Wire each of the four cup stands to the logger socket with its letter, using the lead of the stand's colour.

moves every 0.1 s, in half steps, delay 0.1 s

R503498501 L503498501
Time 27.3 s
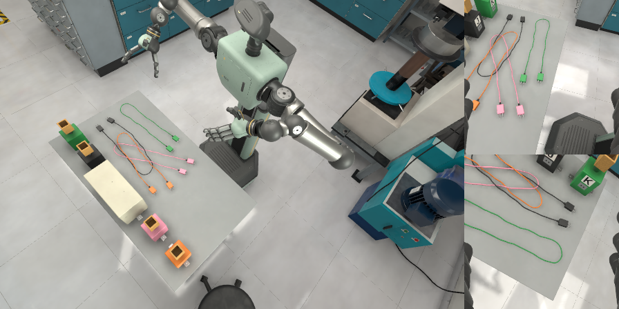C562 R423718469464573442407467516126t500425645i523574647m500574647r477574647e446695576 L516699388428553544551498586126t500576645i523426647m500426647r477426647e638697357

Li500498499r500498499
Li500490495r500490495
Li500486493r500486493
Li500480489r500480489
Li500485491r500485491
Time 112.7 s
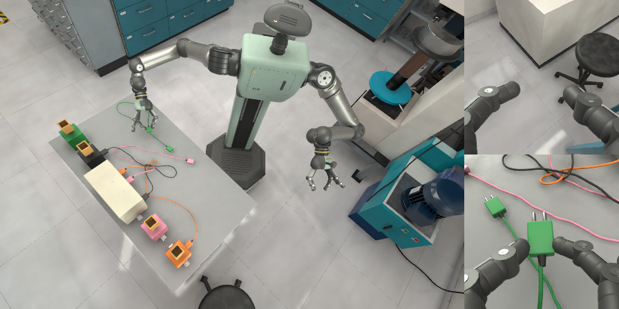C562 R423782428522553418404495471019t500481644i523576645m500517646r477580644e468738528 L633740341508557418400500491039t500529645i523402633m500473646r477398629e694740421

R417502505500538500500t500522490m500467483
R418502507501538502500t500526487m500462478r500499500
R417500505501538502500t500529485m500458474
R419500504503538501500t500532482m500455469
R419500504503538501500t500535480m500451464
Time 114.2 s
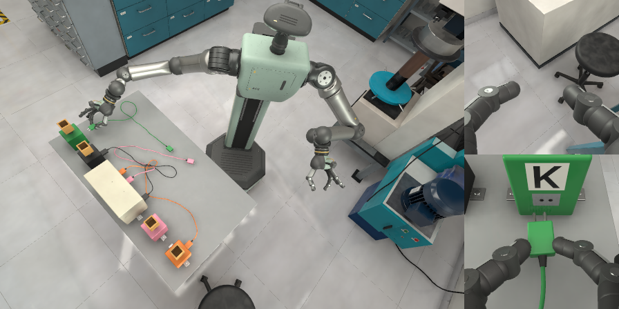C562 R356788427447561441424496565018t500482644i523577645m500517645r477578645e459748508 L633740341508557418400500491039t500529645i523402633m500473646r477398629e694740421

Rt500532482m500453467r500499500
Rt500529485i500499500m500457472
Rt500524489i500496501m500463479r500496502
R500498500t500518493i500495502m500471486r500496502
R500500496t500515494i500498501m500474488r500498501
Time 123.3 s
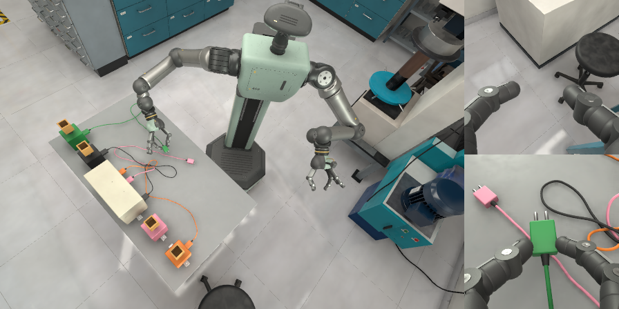C562 R451785402542556429416494446019t500483644i523580645m500520646r477585642e458741516 L633740341508557418400500491039t500529645i523402633m500473646r477398629e694740421

R493486453495538498500i500499500
R493490453496538500500
R493494453496538500500t500519492i500498500m500471487
R495498452498538501500t500517493i500499500m500474489r500499500
R495500452498538501500t500519492m500471487
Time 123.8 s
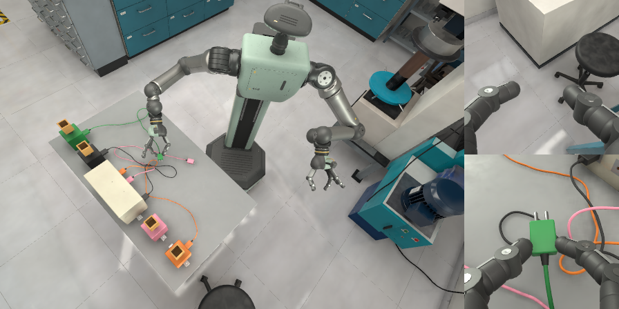C562 R448782389515553416402495479019t500483644i523577645m500520646r477583643e469752515 L633740341508557418400500491039t500529645i523402633m500473646r477398629e694740421

R494500450498538501500t500522489m500466482r500499500
R494502450500538500500t500519492m500471487r500497501
R493504453503538501500t500522490m500466483r500496502
R490504452503538501500t500525487m500461478
R490504452504538500500t500522490m500466483r500497501
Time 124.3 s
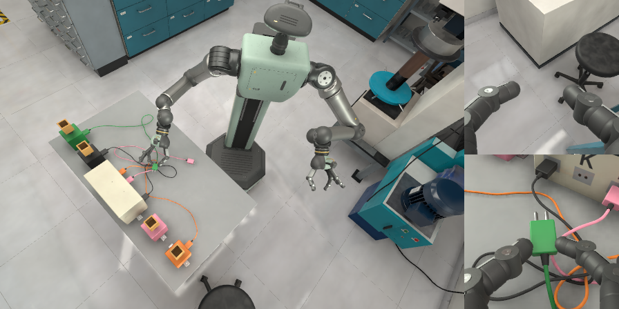C562 R445783374484553417401495515019t500483644i523577645m500520646r477579645e478764506 L633740341508557418400500491039t500529645i523402633m500473646r477398629e694740421

R488506453504538500500t500525487m500462478
R487506454504538500500t500529485m500457474e530534437
R487508454506538498500t500532482m500453469r500501500e514524437
R486510456506536498500t500534479m500450464
R482514458506536498500
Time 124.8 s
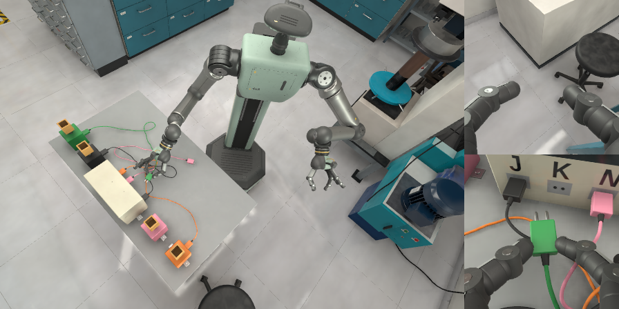C562 R440785361458557430413495549018t500484644i523577645m500520646r477577645e486774488 L633740341508557418400500491039t500529645i523402633m500473646r477398629e694740421

R477516462506536498500
R474516470506530498500
R476512480504522498500
R485504491t500531482m500452468r500499500
R495498498t500526486i500497502m500458475r500497501
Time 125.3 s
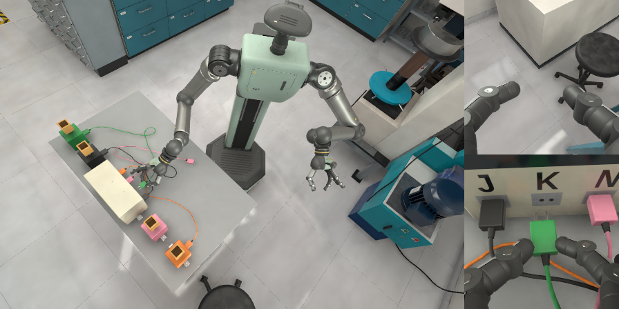C562 R434789352443561445428495569018t500484644i523577645m500520646r477578645e472770472 L633740341508557418400500491039t500529645i523402633m500473646r477398629e694740421

Rt500521490i500494503m500465482r500495502
Rt500515494i500496502m500473488
Ri500499500r500499500
Ri500503499r500502499
R499498503
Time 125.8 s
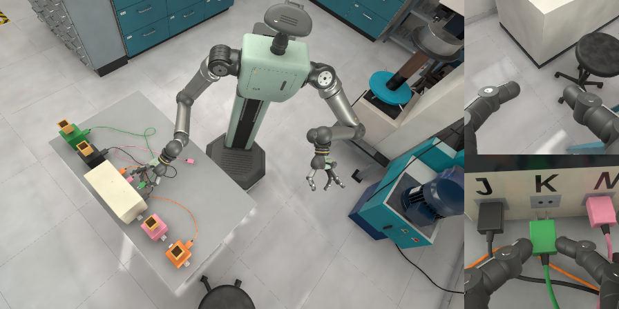C562 R434789352443561446428495569019t500483644i523573647m500520646r477574647e472770471 L633740341508557418400500491039t500529645i523402633m500473646r477398629e694740421

hold
R499498503i500502499r500502499
hold
hold
R498498501500502500500
R493502499
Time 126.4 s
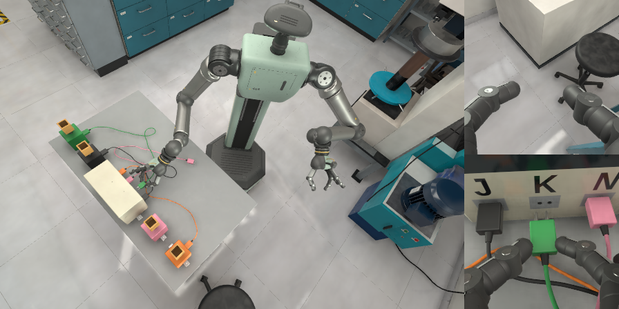C562 R434789352443561446428495570019t500483644i523577645m500520646r477577645e472770471 L633740341508557418400500491039t500529645i523402633m500473646r477398629e694740421

R486506497500502500500
R488504497
R492500497
R493500494
R492498492
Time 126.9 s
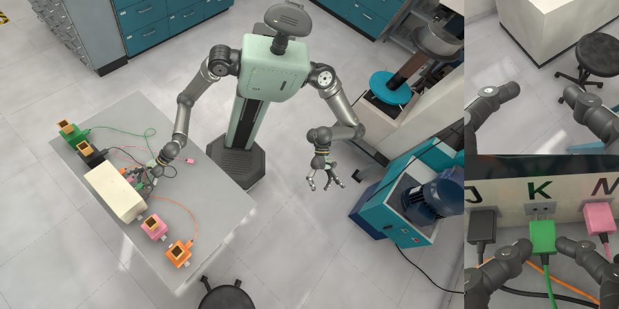C562 R431791350442561446429495570019t500483644i523577645m500520646r477577645e473771469 L633740341508557418400500491039t500529645i523402633m500473646r477398629e694740421

R490498491
R490498491
R490498491t500520491m500468484r500501500
R491500493t500524488m500463480
R490500491t500527486m500459476
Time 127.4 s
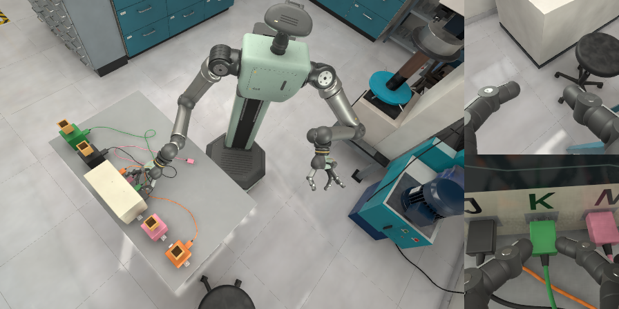C562 R429790348442562447429495570019t500484644i523577645m500520646r477578645e474771466 L633740341507557418400500491039t500529645i523402633m500473646r477398629e694740421

R486500488t500530483m500455471
R484500487t500532481m500451466
R484500487t500533479m500450463
R484498487t500533479m500449464
R480498485
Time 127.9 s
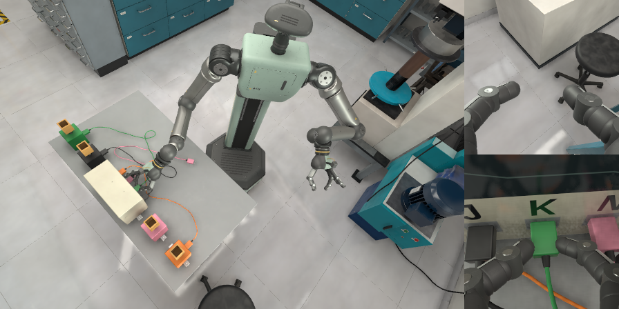C562 R428791347442562447429494570018t500485643i523577645m500520646r477578645e475772464 L634740341507557418400500491039t500529645i523402633m500473646r477398629e694740421

R480498483
R481498486
R490496498e492496506
R501496506e489496516
R503498507e496498511
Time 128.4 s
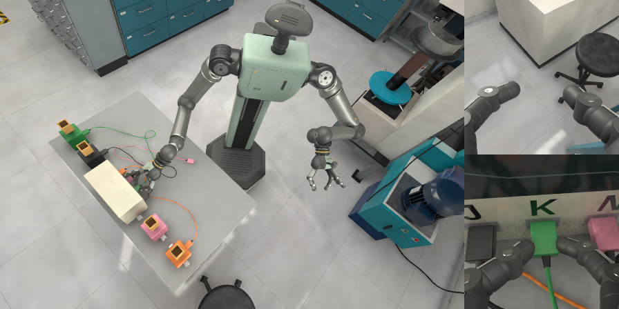C562 R428791347442562447429494571018t500485643i523577645m500520646r477578645e473771465 L633741341508557418400500491039t500529645i523402633m500473646r477398629e694740421

Re502500504
Rt500530483m500453469r500499500
Rt500525487i500498501m500458476r500497501
Rt500523489i500497501m500462480r500497501
R500498500t500515493i500504498m500471486r500505498
